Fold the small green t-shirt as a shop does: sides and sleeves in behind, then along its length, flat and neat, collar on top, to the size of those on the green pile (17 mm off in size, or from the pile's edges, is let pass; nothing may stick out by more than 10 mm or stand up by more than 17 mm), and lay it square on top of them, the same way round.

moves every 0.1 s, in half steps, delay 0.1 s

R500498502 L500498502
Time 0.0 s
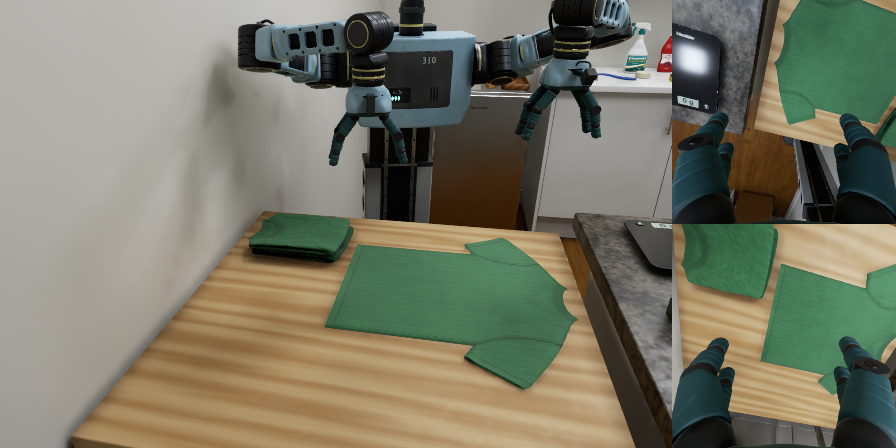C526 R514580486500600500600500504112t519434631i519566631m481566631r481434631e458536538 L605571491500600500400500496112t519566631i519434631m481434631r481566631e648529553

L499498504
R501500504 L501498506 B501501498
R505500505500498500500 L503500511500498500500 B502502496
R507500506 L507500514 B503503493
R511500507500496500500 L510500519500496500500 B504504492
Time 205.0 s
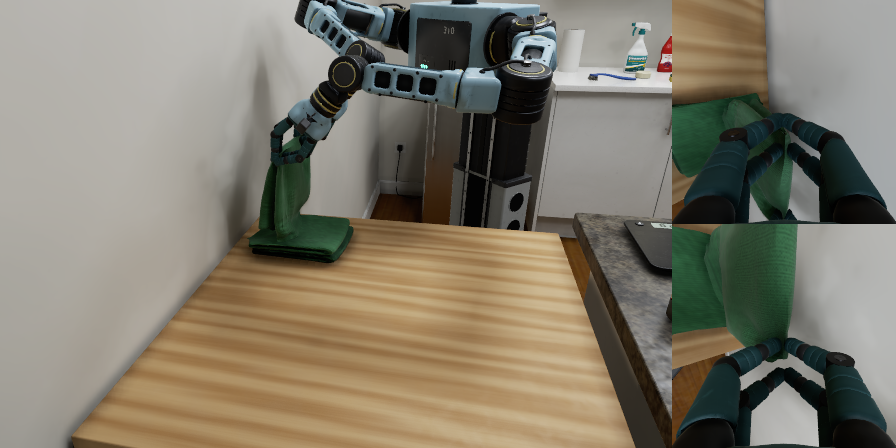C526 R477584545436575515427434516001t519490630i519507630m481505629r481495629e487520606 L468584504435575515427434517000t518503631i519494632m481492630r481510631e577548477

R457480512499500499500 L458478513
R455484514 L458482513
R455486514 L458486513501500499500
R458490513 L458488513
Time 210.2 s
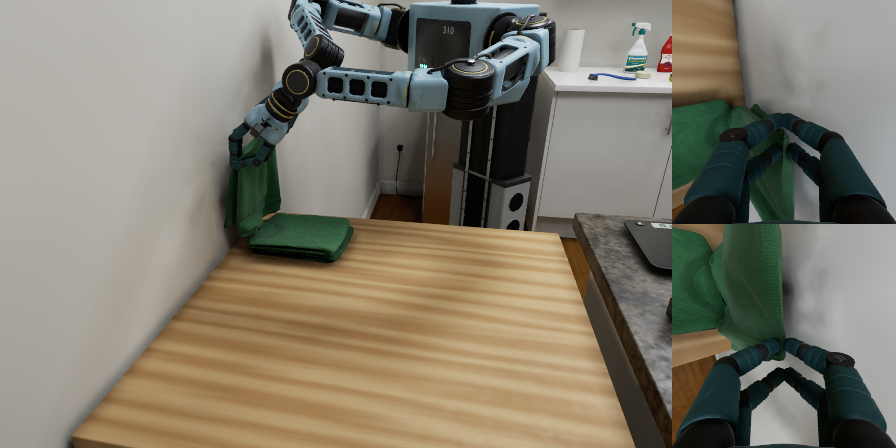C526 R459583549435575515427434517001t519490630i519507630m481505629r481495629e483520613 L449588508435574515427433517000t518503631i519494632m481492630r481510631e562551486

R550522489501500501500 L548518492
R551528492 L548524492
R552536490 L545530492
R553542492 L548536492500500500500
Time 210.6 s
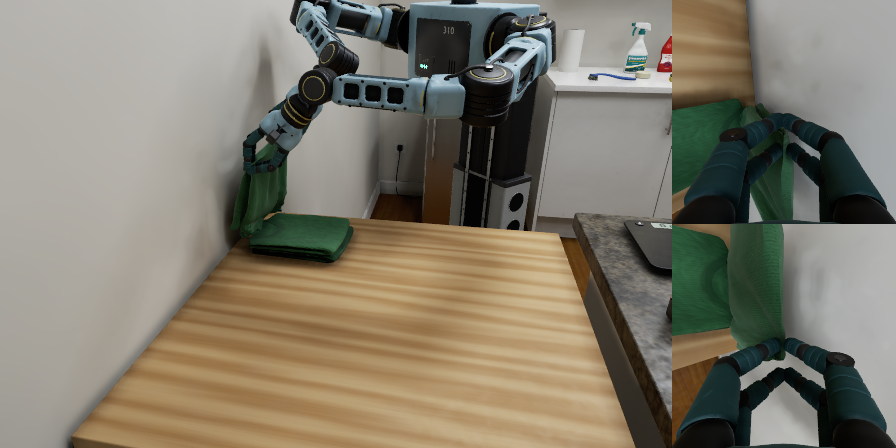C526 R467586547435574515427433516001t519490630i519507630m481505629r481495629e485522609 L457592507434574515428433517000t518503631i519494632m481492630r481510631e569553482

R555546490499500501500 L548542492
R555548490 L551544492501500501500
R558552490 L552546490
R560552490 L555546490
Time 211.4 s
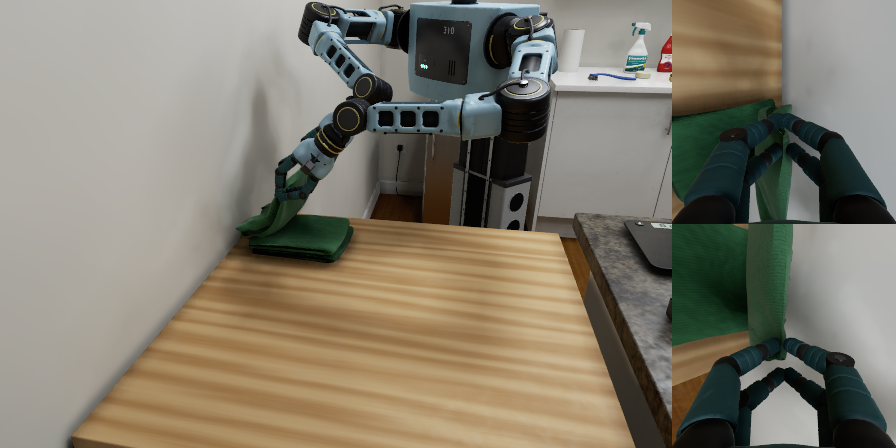C526 R485603543434573515429432516001t519490630i519507630m481505629r481495629e491532597 L473606503433573515429432516000t518503631i519494632m481492630r481510631e585558476

R560554490 L555548493e546506491
R558552490499500501500 L552548493
R556552492 L551546492
R553550492 L548546492
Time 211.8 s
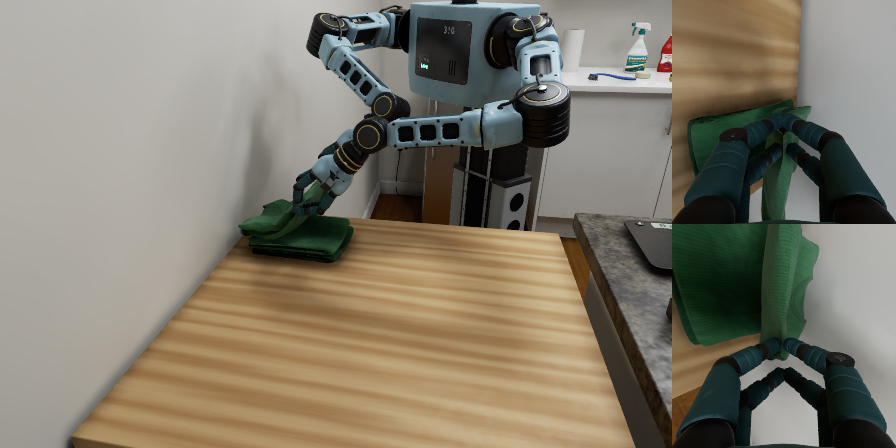C526 R494612541433573516429431516001t519490630i519507630m481505629r481495629e497539591 L481614501433572515430431516000t518503631i519494632m481492630r481510631e593559475

R551546492 L545542492
R546542493 L541540494501500501500
R541538494 L535534494500500503500
R537534495499498501500 L532530497
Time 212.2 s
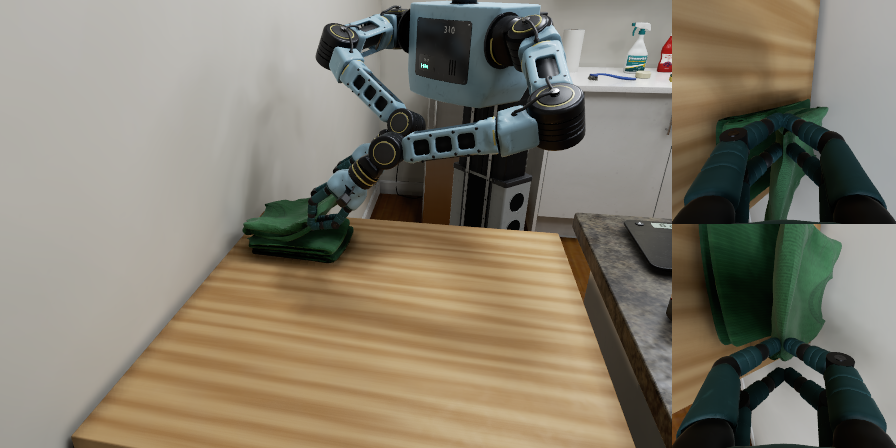C526 R501618539433573516429431516001t519490630i519507630m481505629r481495629e501543587 L488620499433572515430431516000t518503631i519494632m481492630r481510631e597560475

R534530495 L530526497
R530528497500500503500 L528524499
R530526497e526530489 L524520497
R524522497e522536493 L523518499
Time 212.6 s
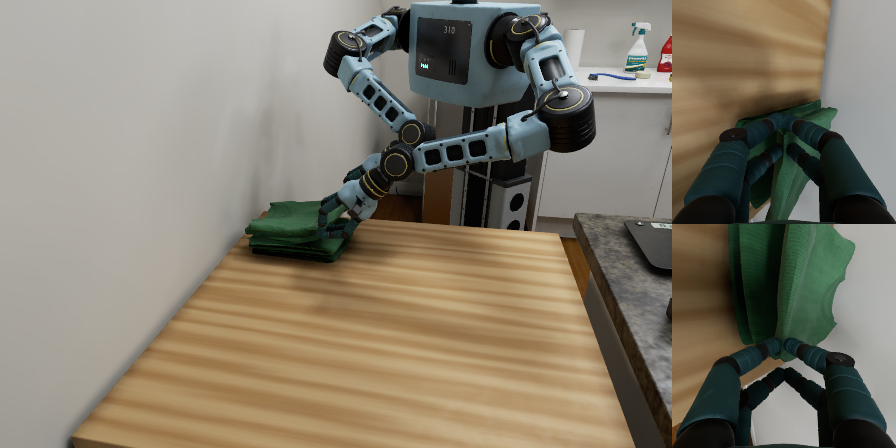C526 R507624538432572515430430516001t519490630i519507630m481505629r481495629e507548584 L493625498432571515430430516000t518503631i519494632m481492630r481510631e602561475

R521520498e515534498 L520516499500500503500
R517516499e513528498 L516512501
Re508522500 L510508501
hold
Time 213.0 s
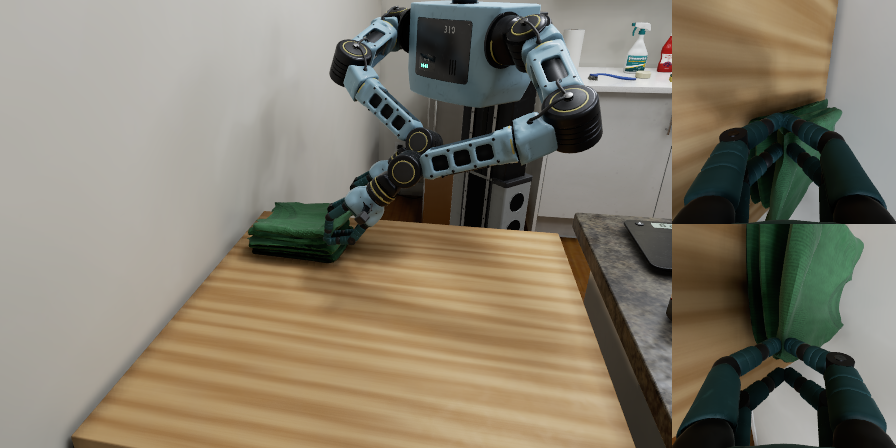C526 R510628537432572516430430516001t519490630i519507630m481505629r481495629e509552584 L496628498431571515431429516000t518503631i519494632m481492630r481510631e604561475

R503500503
hold
hold
hold
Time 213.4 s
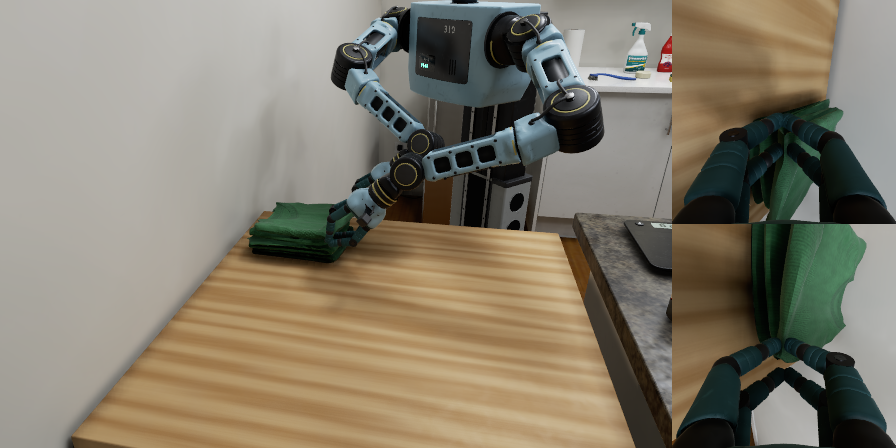C526 R511628537432572516430430516001t519490630i519507630m481505629r481495629e509554584 L496629498431571515431429516000t518503631i519494632m481492630r481510631e604561475

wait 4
R489492506 L496490504
R481484509 L489482506
R469476510500500503500 L482474508
R465470512 L476470508
R461466510 L472466510
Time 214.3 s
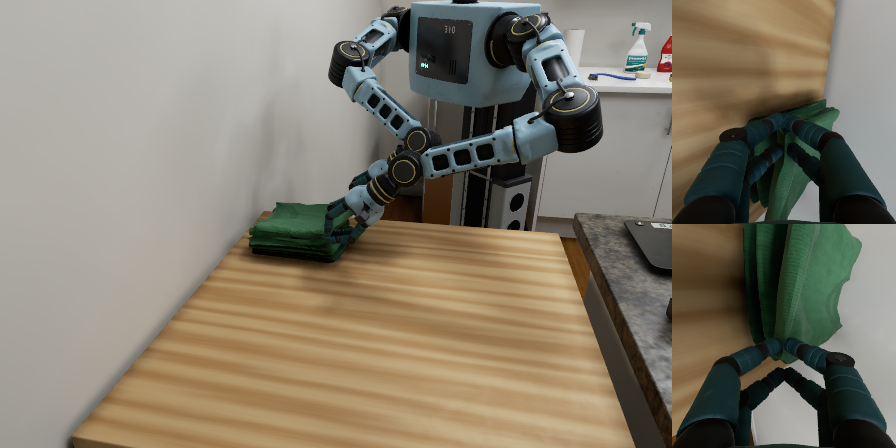C526 R509626538432572516430430516001t519490630i519507630m481505629r481495629e507552585 L495627498431571515431429516000t518503631i519494632m481492630r481510631e603561475

R457464512 L469462510
R452460511 L462458512
R448456513 L458454511
R441450514 L450448511
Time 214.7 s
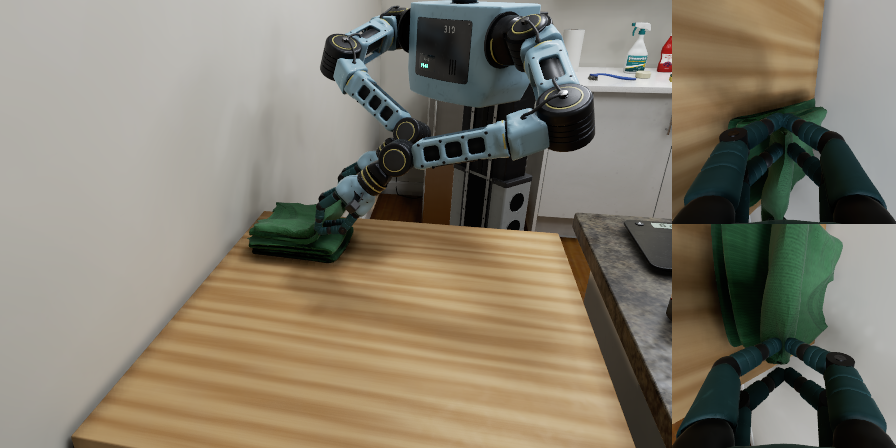C526 R501620539431571516431430516001t519490630i519507630m481505629r481495629e500546588 L489620499431571515431429516000t518503631i519494632m481492630r481510631e598560475

R438446514 L445446513
R436444515 L441444514
R436444515 L441446514
R437446513 L443446513e445484507
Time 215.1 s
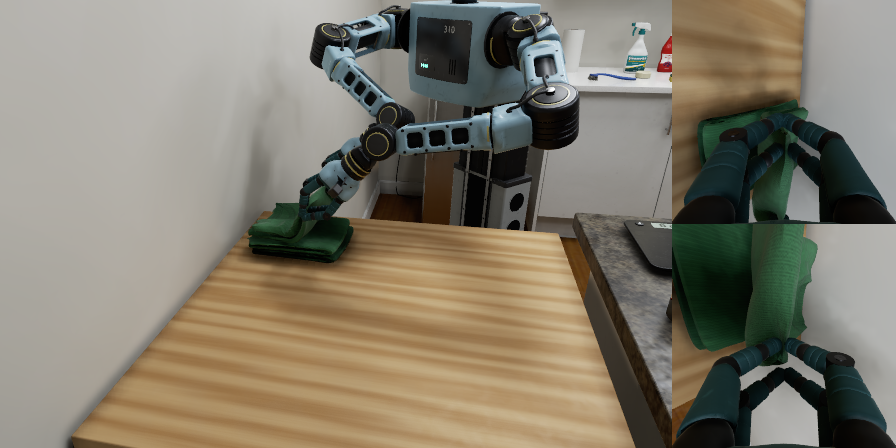C526 R491612541431571515431430516001t519490630i519507630m481505629r481495629e494540594 L480612501431571516431429516000t518503631i519494632m481492630r481510631e591559476

R438446512 L444446511
R440448510 L445446510
R441450511 L447450511
R445454510 L450452511500500500500
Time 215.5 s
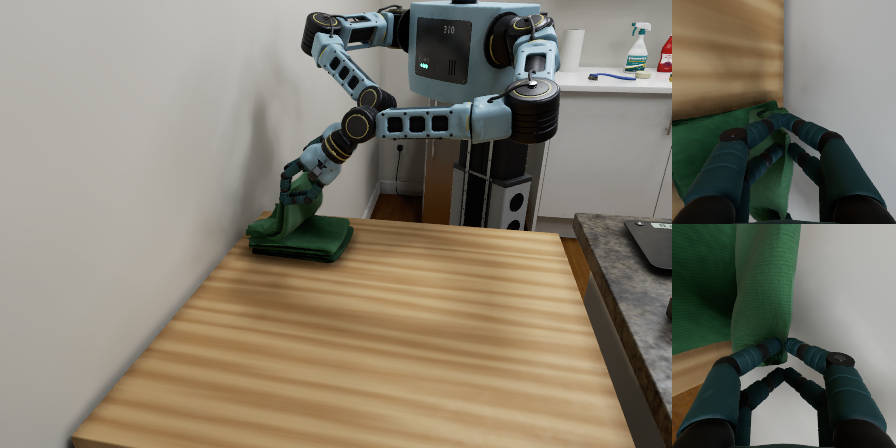C526 R481603542431571516431430516001t519490630i519507630m481505629r481495629e489534599 L471604502431571516431429516000t518503631i519494632m481492630r481510631e582556477

R451458510 L454458509
R458464508 L458462508
R462468509500500503500 L465470506
R466474507 L469472507
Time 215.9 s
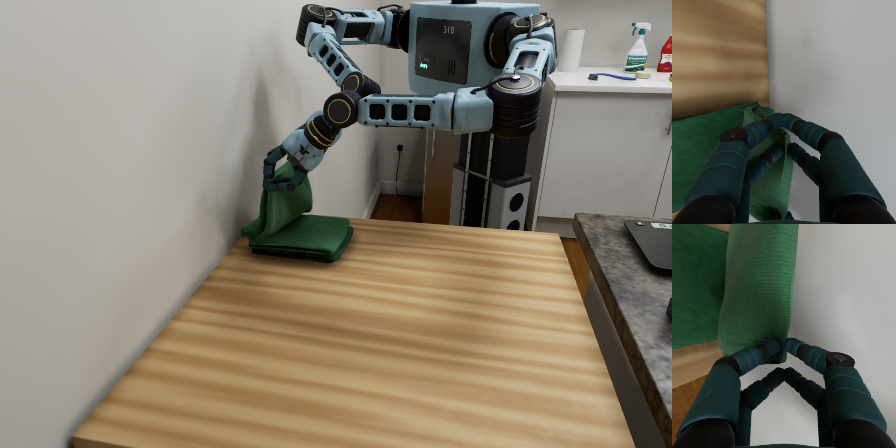C526 R473597543431571516431430516001t519490630i519507630m481505629r481495629e487530603 L463598503431571516431430516000t518503631i519494632m481492630r481510631e576555479

R471478509 L475476507
R476480505 L478480507
R481484507 L481484507
R488490505
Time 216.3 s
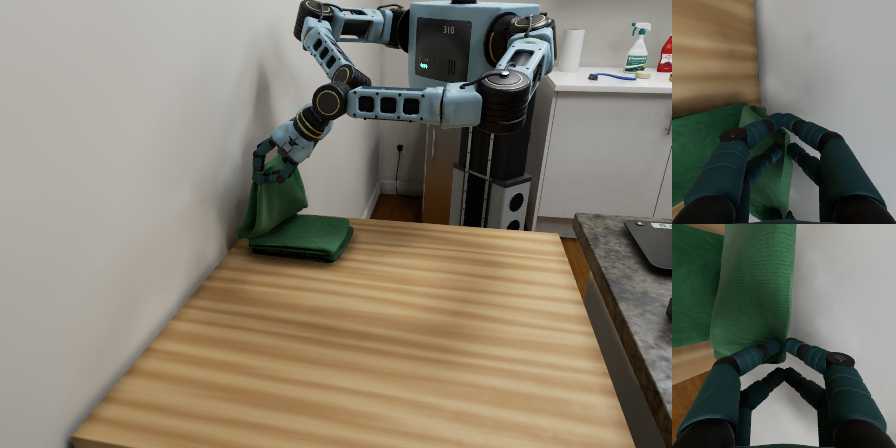C526 R469594544431570516431429516001t519490630i519507630m481505629r481495629e486529604 L459594504431571516431430516000t518503631i519494632m481492630r481510631e573554480

L494494503
hold
hold
hold
hold
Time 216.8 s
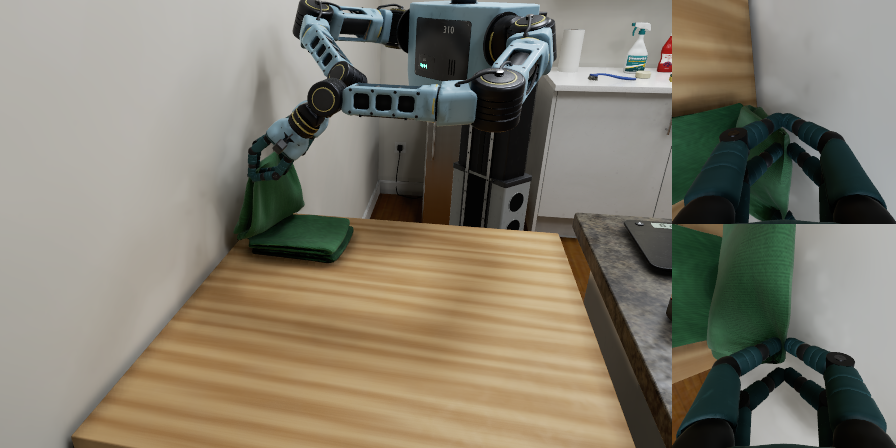C526 R467593544431570516431429516001t519490630i519507630m481505629r481495629e486528605 L457593504431571516431429516000t518503631i519494632m481492630r481510631e571553481

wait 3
R511506499 L510504501
R521512498 L521510498
R531520496 L531518496
R534524495 L537522495
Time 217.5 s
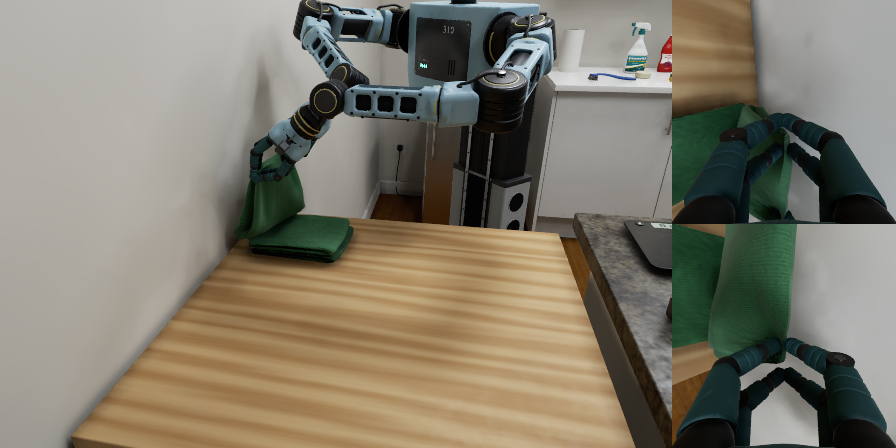C526 R469594544431570516431429515001t519490630i519507630m481505629r481495629e486529604 L460595503431571515431429516000t518503631i519494632m481492630r481510631e573554480

R538528494 L539526495
R539530495 L542530495
R544536496 L545536495
R548540495 L548540495
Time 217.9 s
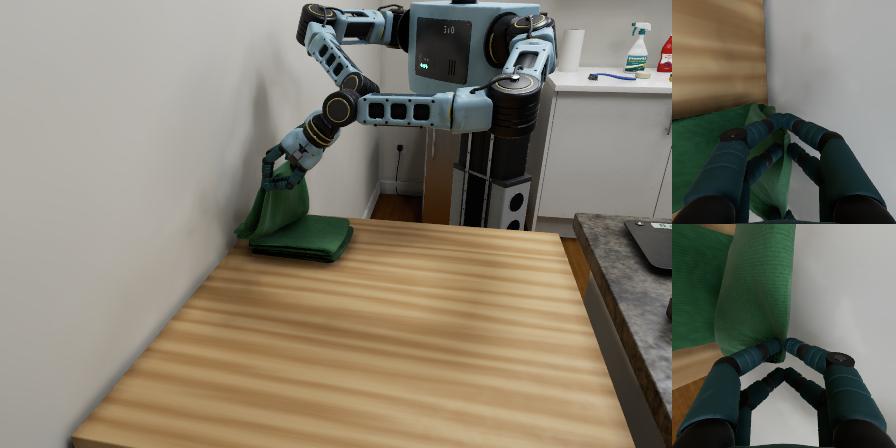C526 R474599543430570516432429515001t519490630i519507630m481505629r481495629e488531601 L465599502431571515431429516000t518503631i519494632m481492630r481510631e577555479

R552544496 L552546496
R556548494 L555548496
R556550494 L556550494
R555552496 L556550494
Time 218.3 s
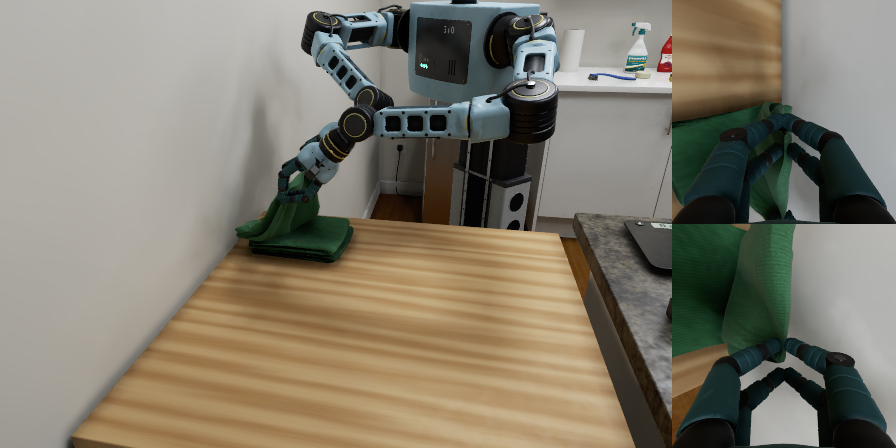C526 R483607541430570516432429515001t519490630i519507630m481505629r481495629e492537596 L474607501431571516431429516000t518503631i519494632m481492630r481510631e587558476

R555550496 L555548496
R554548497 L554548497
R552548496 L552548496
R549546496 L551546497
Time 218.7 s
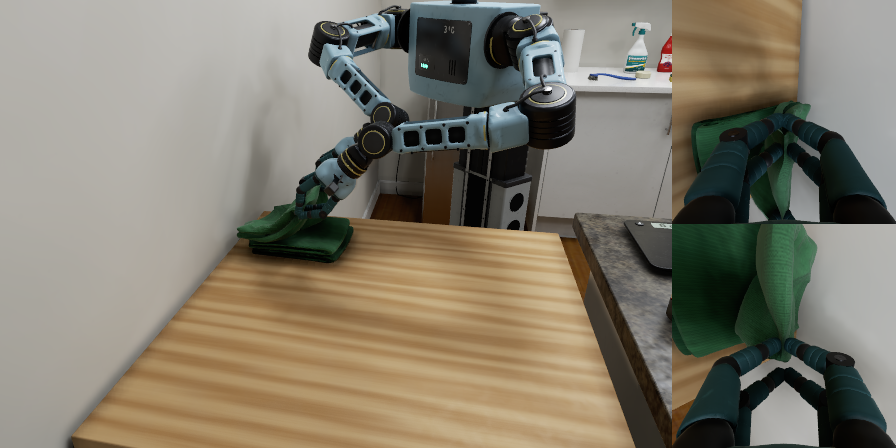C526 R492615540430570516432429515001t519490630i519507630m481505629r481495629e496543591 L483615500431571516431429516000t518503631i519494632m481492630r481510631e594560475

R547542496 L547542496
R544538499 L542538498
R540534498 L537534498
R535530500 L535532500
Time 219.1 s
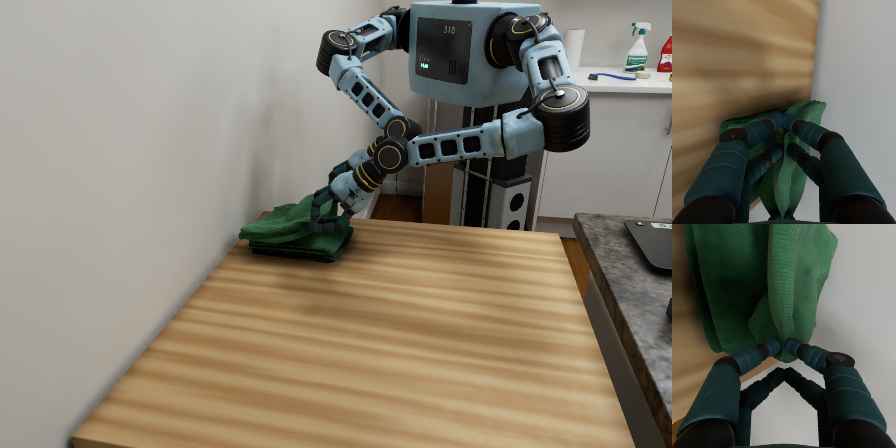C526 R499622539430570516432429516001t519490630i519507630m481505629r481495629e501547588 L490622499431571516431429516000t518503631i519494632m481492630r481510631e600561475

R531528498 L533526500
R528526499 L531524498
R527522497 L527522497
R525520499 L525522499e513496498
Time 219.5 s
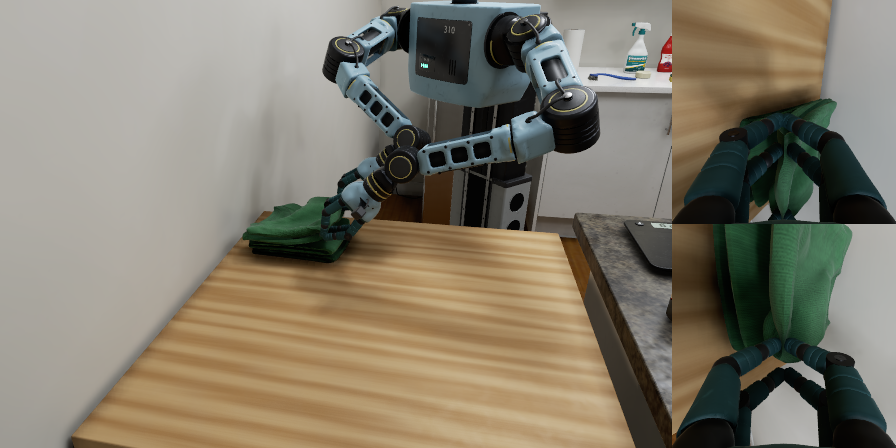C526 R504626539431570516432429515001t519490630i519507630m481505629r481495629e505551586 L495626498431571516431429516000t518503631i519494632m481492630r481510631e603561475

R523516499 L523518499
R518514500 L518514500
R513510501
hold
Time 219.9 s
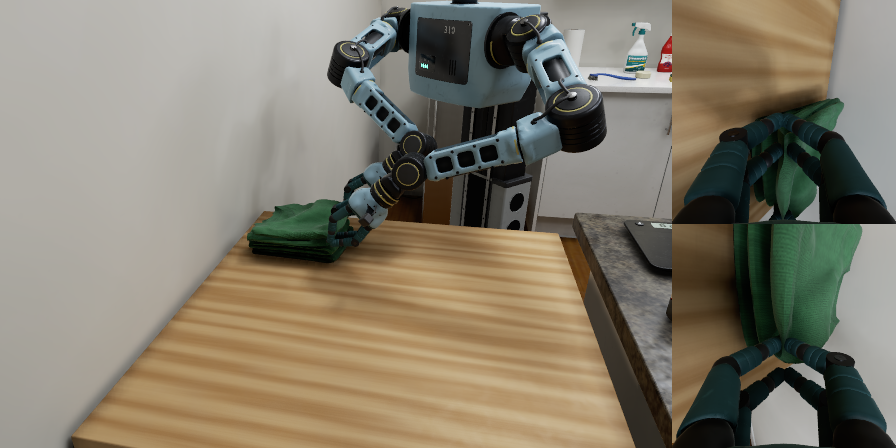C526 R507629538431570516432429515001t519490630i519507630m481505629r481495629e507553585 L498629497431571516431429516000t518503631i519494632m481492630r481510631e605561475

L503500503
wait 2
Rt500513494i500481489m500483490r500517490 Lt500483490i500528482m500524486r500474486
Rt500510495i500484492m500487493r500513493 Lt500492495i500516491m500514493r500484493
Rt500508497i500487494m500489495r500510495 Lt500503499i500501497m500502499r500496499
Rt500507497i500489495m500491496r500509496 Lt500507500i500496499m500497501r500500501
Rt500506498i500490496m500492497r500508497
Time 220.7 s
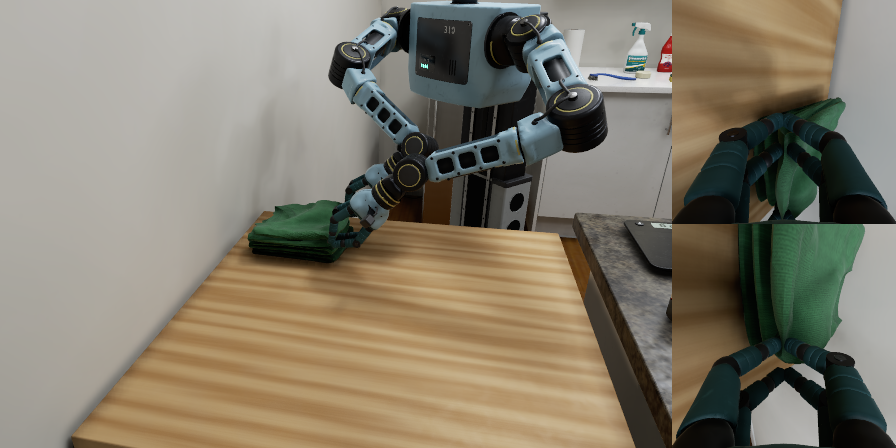C526 R507629538431570516432429515001t519490630i519507630m481506629r481495629e508553584 L498629497431571516431429516000t518506631i519493631m481491631r481511631e605561475

Ri500492496m500493497r500507497
Rt500505498i500493497m500494497r500506497 Lt500504500i500496500m500496500r500502499
Rt500502499i500498499m500499499r500501499
Rt500498501i500503501m500505501r500495501 Li500497500
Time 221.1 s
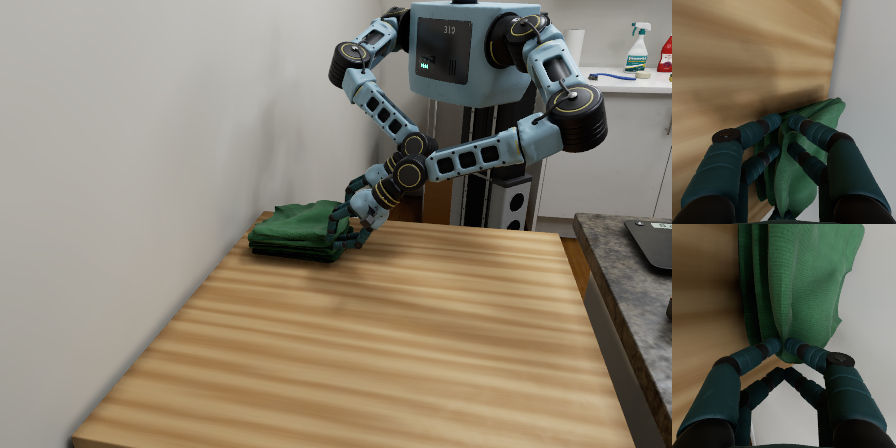C526 R507629538431570516432429516002t519490630i519508630m481506630r481494630e508553584 L498629497431571516431429516007t518512631i519489631m481487632r481512631e605561475

Rt500497501i500505501m500507501r500493501 Lm500500499
Rt500494501i500509501m500508501r500492501 Lt500503500i500497500m500498500r500503500
Ri500507501m500506501 Li500497500
Ri500504500 Lt500502500
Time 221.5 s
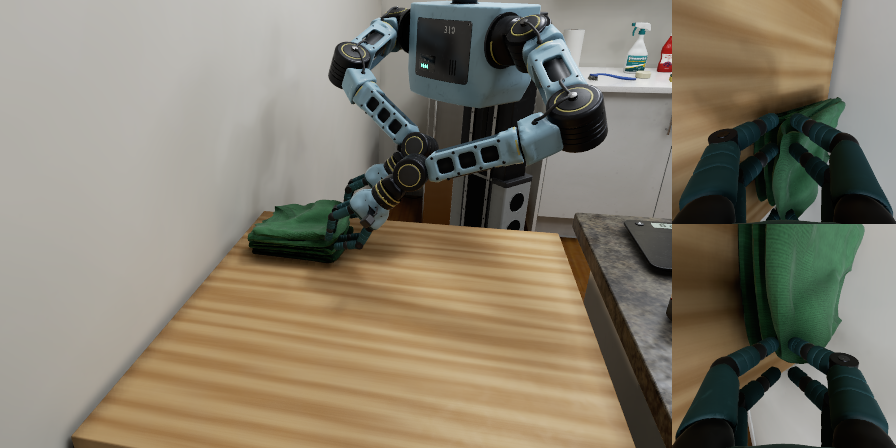C526 R507629538431570516432429515014t519485631i519515631m481514631r481487631e508553584 L498629497431571516431429516013t518515631i519486631m481485631r481515631e605561475

Rt500499500i500501500 Lm500499500
Rt500498500i500502500m500503500r500496500 Lt500503500i500497500m500497500r500503500
Rm500503500
Lt500502500
hold
Rt500497500i500503500m500503500r500497500 Lt500503500i500497500m500497500r500503500
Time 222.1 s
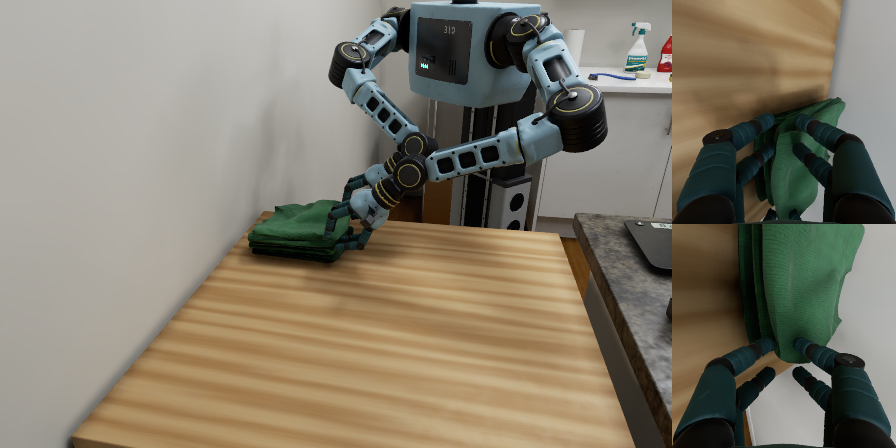C526 R507629538431570516432429515023t519480631i519519631m481520631r481480631e508553584 L498629497431571516431429516024t518520631i519480631m481480631r481520631e605561475

Ri500503500
Lt500502500
hold
Rt500497500i500503500m500503500r500497500 Lt500502500i500497500m500497500r500503500
Ri500503500
Lt500502500
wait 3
R506496503 L507498501
R516494501 L517494499
R525488499 L525488499
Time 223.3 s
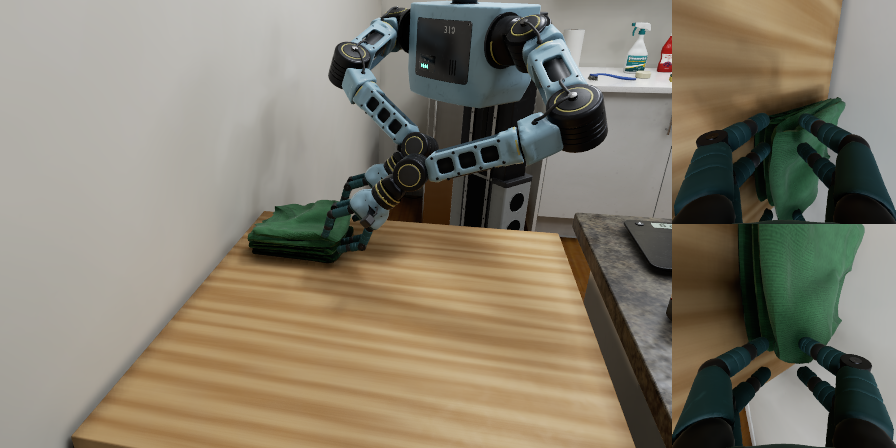C526 R507629538431570516431429515030t519477631i519523631m481523631r481477631e508553584 L498629497431571516431429516029t518523631i519477631m481477631r481523631e606560474

R530484497 L530482497
R527474497 L528474499
R524462497 L524462497
R514456499498498493500 L514456499500500494500
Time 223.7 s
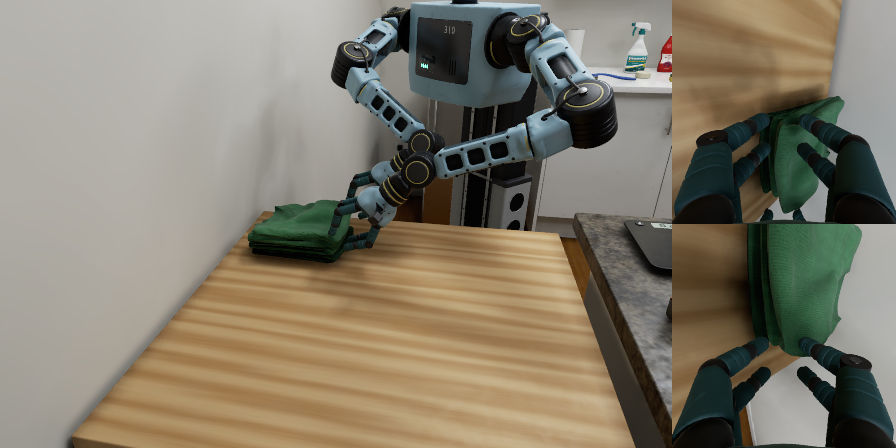C526 R512626537431570516432429516030t519477631i519523631m481523631r481477631e509552583 L503626496431571516431429516029t518523631i519477631m481477631r481523631e611558474

R501456501498498485500 L499456501496498486500
R487460502497496476500 L486460504496496478500
R479462502496496472500 L476462505496496472500
R475464501496496469500 L475464504496496469500
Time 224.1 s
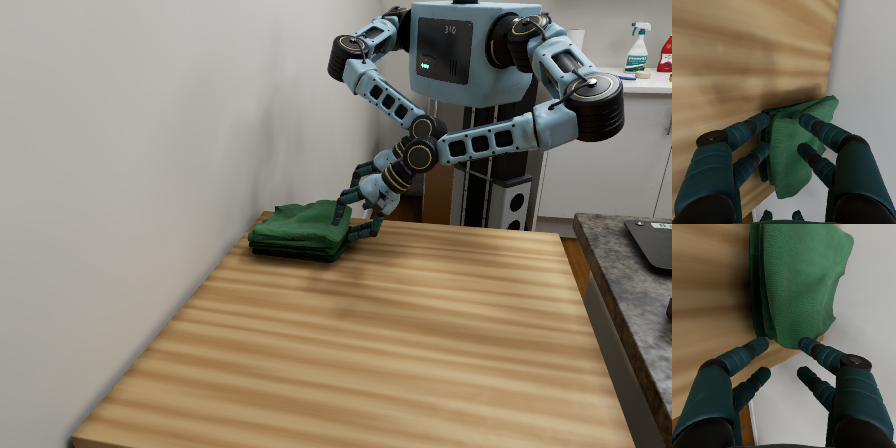C526 R512620537437576514425435515030t519477631i519523631m481523631r481477631e503547586 L503620496436576514426435516029t518523631i519477631m481477631r481523631e608555473

R473466503496494469500 L475466504496496469500
R472466501496494469500e448486545 L473466503494494468500
R469468502494494471500 L473466503494494468500
R466468502493496469500 L470468503494494468500
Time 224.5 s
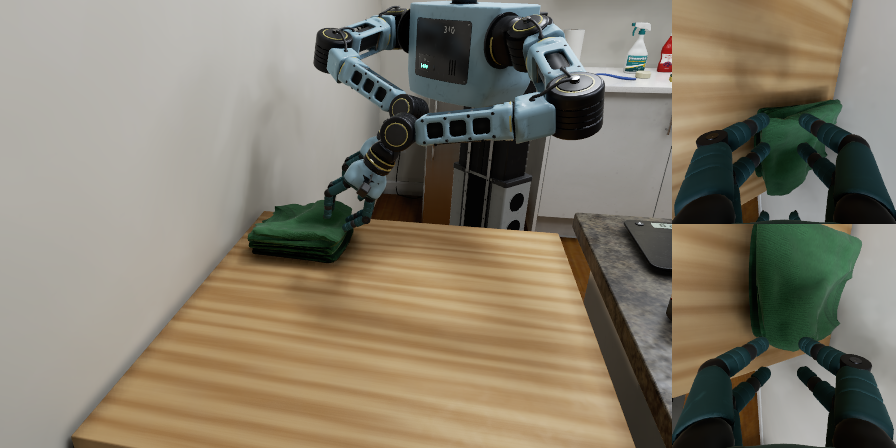C526 R508615536450586510415449514030t519477631i519523631m481523631r481477631e495544593 L499615496450586510415449515029t518523631i519477631m481477631r481523631e598554473

R462470503493496469500 L468470503494496468500
R460470502494496468500 L468472503494494471500
R458472502496494469500 L466472502494494471500
R455474502496494469500 L465472503494494471500
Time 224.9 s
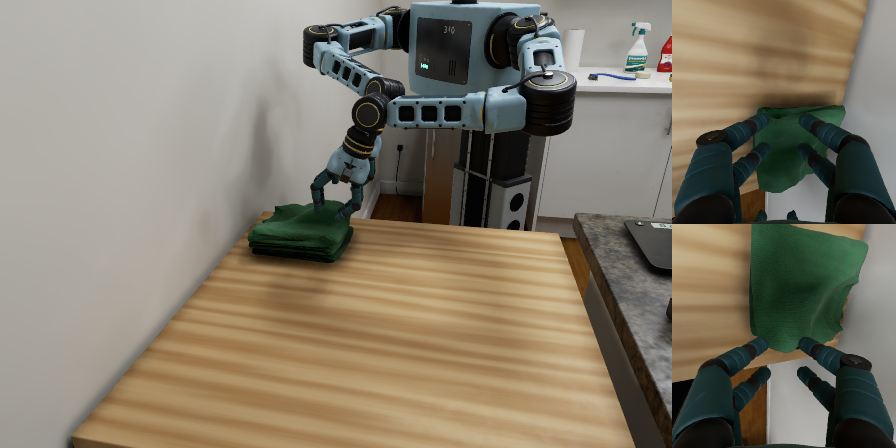C526 R502610536466594506407465513030t519477631i519523631m481523631r481477631e488542601 L494610496466594507407465513029t518523631i519477631m481477631r481523631e586553475

R449474503496494469500 L463472502494496468500
R446476503494496468500 L460472502494496468500
R441476503494496468500 L459474501494494468500
R441478503494496471500 L459474501494494471500
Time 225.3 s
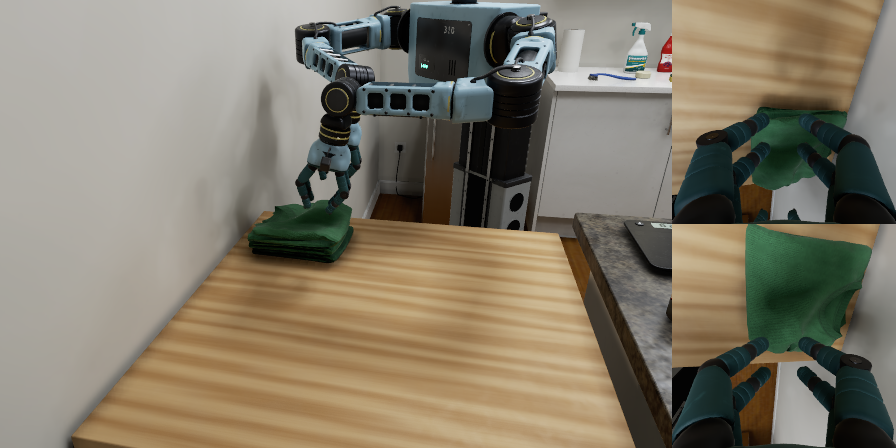C526 R495606536483598503402482511030t519477631i519523631m481523631r481477631e483542609 L488607495483598504402482512029t518523631i519477631m481477631r481523631e571550480

R438478503494494471500 L459476501494494471500
R448482501496496475500 L466480502495496476500
R466488502496496483500 L479486502
hold
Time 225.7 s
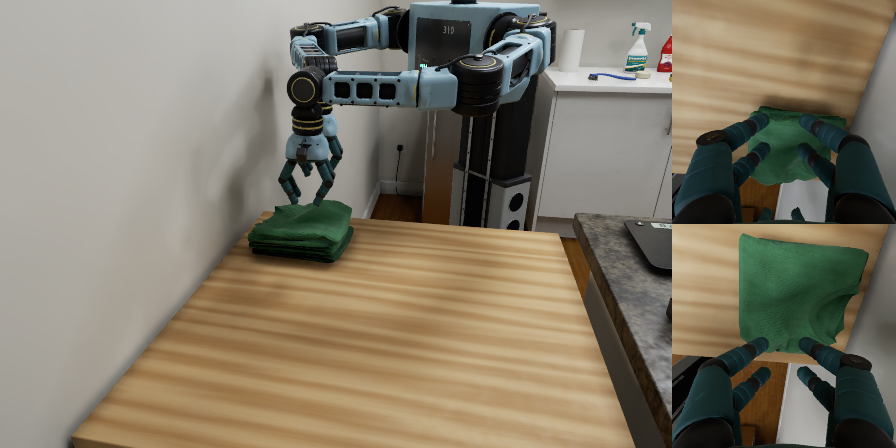C526 R485603536499600500400499509030t519477631i519523631m481523631r481477631e481543613 L482603495498600501400498509029t518523631i519477631m481477631r481523631e559547488

L499496501499500499500
hold
hold
hold
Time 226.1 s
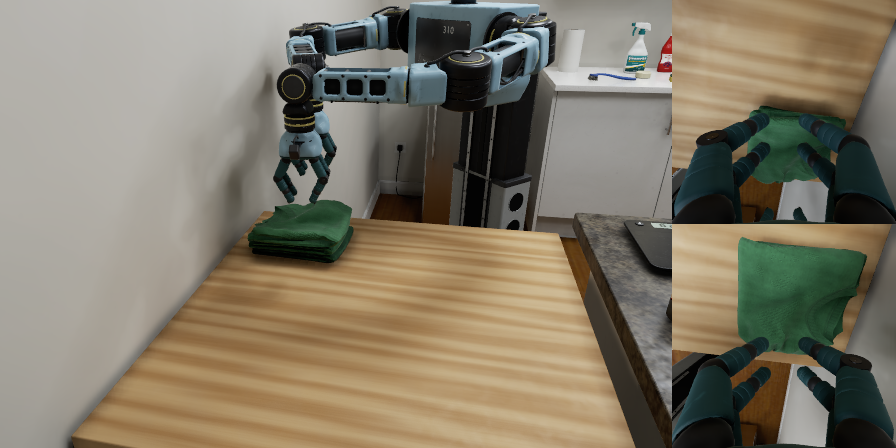C526 R485603536501600500400501508030t519477631i519523631m481523631r481477631e481543613 L481603495500600500400500509029t518523631i519477631m481477631r481523631e558546489

B500500499
B503500489
L503498503 B507500472
B511500456
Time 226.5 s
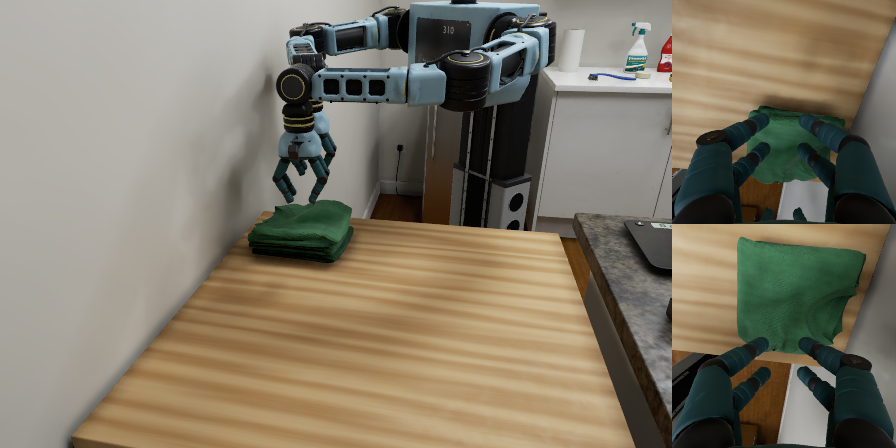C526 R484603537501600500400501509030t519477631i519523631m481523631r481477631e481543614 L480603496500600500400500510029t518523631i519477631m481477631r481523631e557546489

B512500453
B510500463
B505500482
hold
